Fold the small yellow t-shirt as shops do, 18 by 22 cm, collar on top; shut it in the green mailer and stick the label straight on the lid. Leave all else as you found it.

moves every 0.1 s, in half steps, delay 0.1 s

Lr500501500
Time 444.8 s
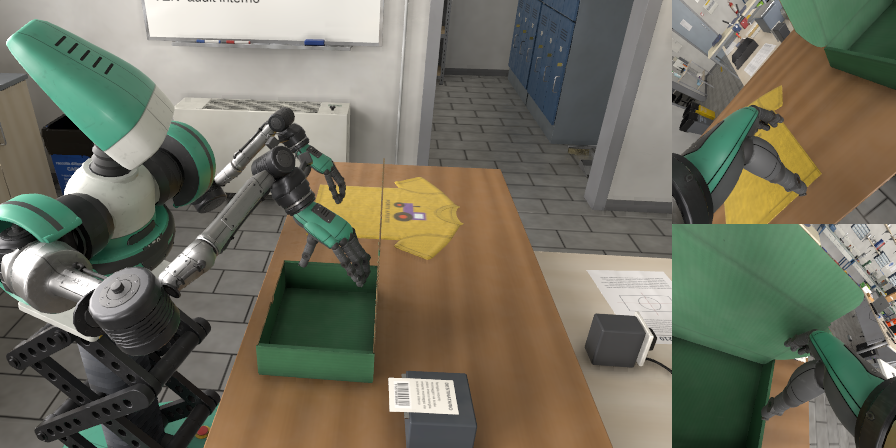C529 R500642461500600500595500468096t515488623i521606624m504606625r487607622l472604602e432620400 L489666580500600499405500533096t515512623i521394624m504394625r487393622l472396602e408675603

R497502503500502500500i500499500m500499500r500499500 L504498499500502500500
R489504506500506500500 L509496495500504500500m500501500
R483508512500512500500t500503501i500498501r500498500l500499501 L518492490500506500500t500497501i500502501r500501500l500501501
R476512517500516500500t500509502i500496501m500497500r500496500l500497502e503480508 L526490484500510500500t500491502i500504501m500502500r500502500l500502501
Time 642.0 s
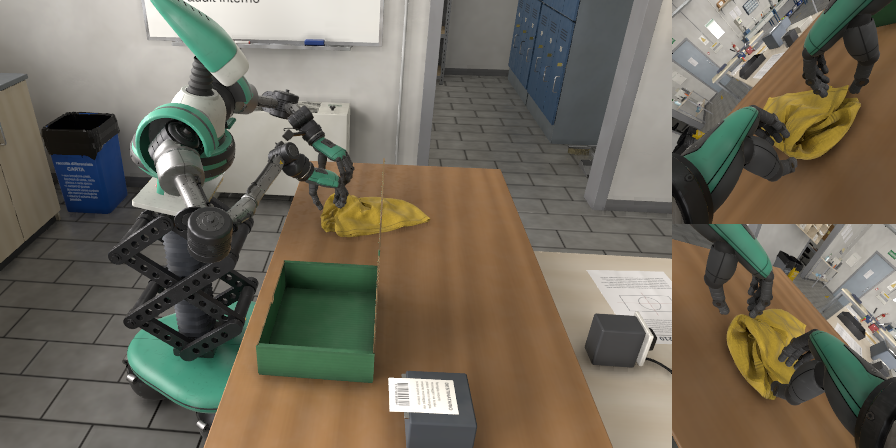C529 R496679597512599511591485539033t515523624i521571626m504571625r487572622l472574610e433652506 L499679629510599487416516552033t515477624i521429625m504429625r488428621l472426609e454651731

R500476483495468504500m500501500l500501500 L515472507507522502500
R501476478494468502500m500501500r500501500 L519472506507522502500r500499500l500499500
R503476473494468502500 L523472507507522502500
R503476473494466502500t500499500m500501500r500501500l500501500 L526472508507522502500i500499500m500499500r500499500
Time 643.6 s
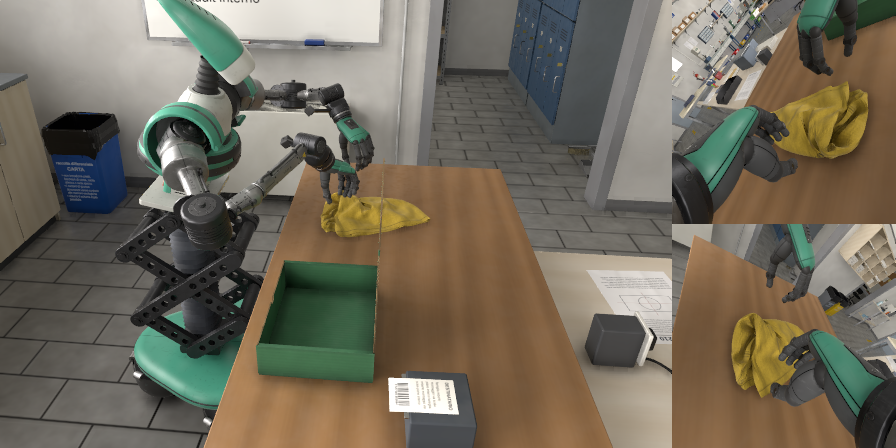C529 R504669591505600506564492577037t514521624i521573626m504573625r487574622l472575610e434643505 L515667637505600494436508577038t515479624i521427626m504426625r488426621l472425609e464643734

B535531498
B533530498
B528526498
B521519499
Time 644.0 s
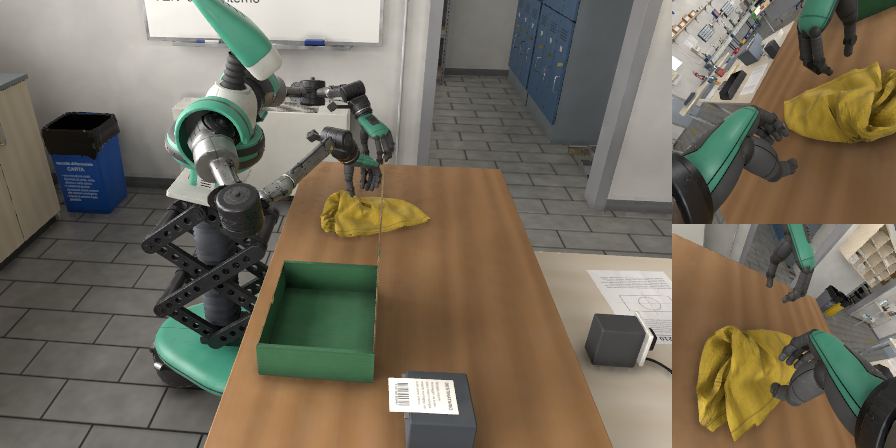C529 R519669602505600505564493576037t514521624i521573626m504573625r487574622l472575610e448643516 L531668648505600493437508577038t515479624i521427626m504426625r488426621l472425609e479643745

B512511499
hold
hold
hold
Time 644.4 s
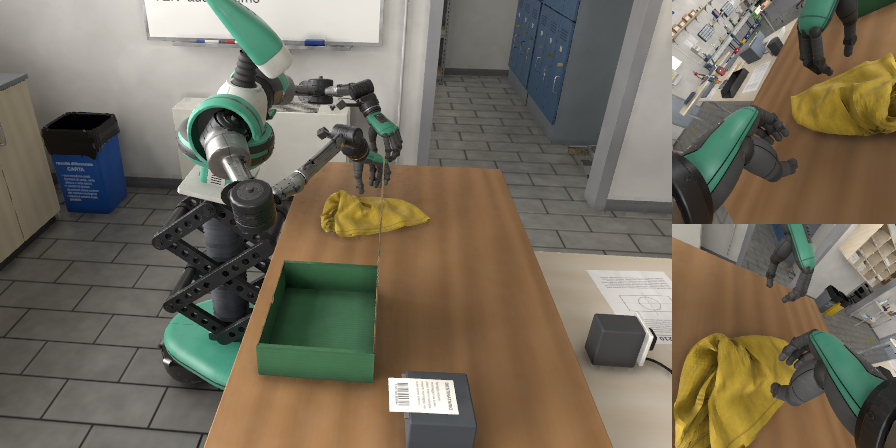C529 R524669606504600505564493576037t514521624i521573626m504573625r487574622l472575610e455643521 L536668652505600493437508577038t515479624i521427626m504426625r488426621l472425609e486643750

hold
hold
R501500502
hold
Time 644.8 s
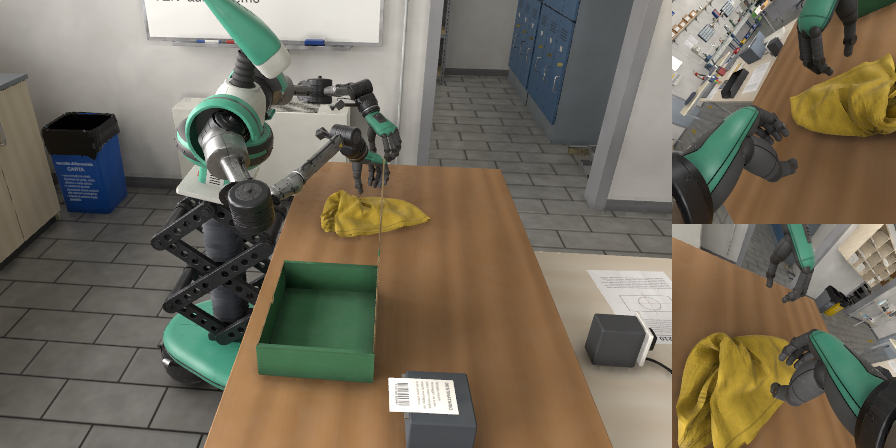C529 R524669606505600505564493576037t514521624i521573626m504573625r487574622l472575610e454643521 L535668652505600493437508577038t515479624i521427626m504426625r488426621l472425609e486643749

hold
hold
hold
R496500495500496500500 L510500492500502500500
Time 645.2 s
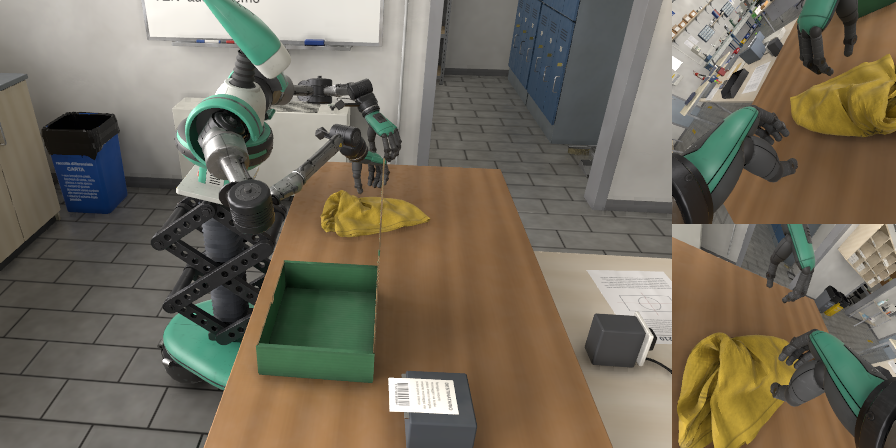C529 R523669606505600505564493576037t514521624i521573626m504573625r487574622l472575610e454643521 L535668651505600493437508577038t515479624i521427626m504426625r488426621l472425609e486643749

R490500489500492500500 L519500481500504500500
R483500481498486501500 L529500469501508502500
R481502475498482501500 L537500460503510501500
R477504472499476503500 L546502450503512501500
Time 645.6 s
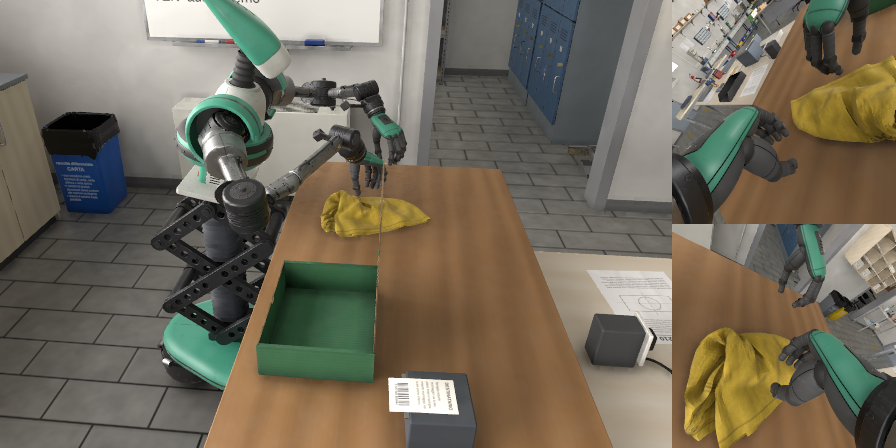C529 R521669603504600505559494581037t514521624i521573626m504573625r487574622l472575610e452642519 L540668647504600493440508580038t515479624i521427626m504426625r488426621l472425609e489644746

R474506469499472503500t501500500m500499500r500499500 L552504442502514499500i500501500m500501500r500501500
R476508466499472503500 L550508436500514500500
R477510466498472501500t500501500l500499500 L547510435500514500500t500499500m500499500
R479512469498472501500 L543510434503516501500m500501500
